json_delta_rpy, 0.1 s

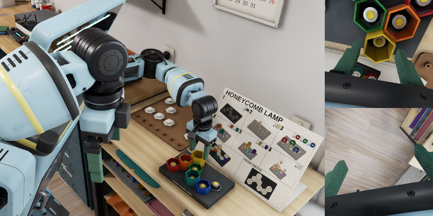R 350 -254 500, 0 0 -100, 0 100 0, 110. L 541 261 91, 1 -1 -100, -79 61 -1, 56. Base. Camera 509 -712 927, -10 83 -55, 99 15 4

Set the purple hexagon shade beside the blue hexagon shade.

{"left": {"position": {"x": -13.9, "y": 14.3, "z": 5.5}}}
